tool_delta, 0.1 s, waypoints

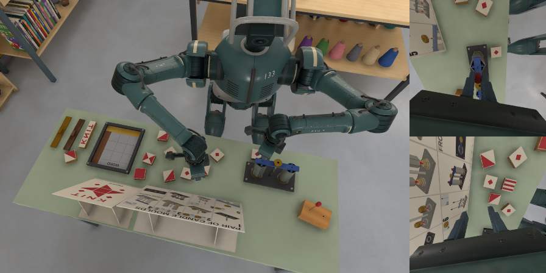R -40 917 336, 0 100 0, -17 0 99, 46. L 218 887 392, 0 100 0, 54 0 84, 15. Base. Camera 1890, -1 88 47, 100 1 0

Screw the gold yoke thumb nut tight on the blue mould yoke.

R499500499499499499500 L500500542500500499485 B500501500
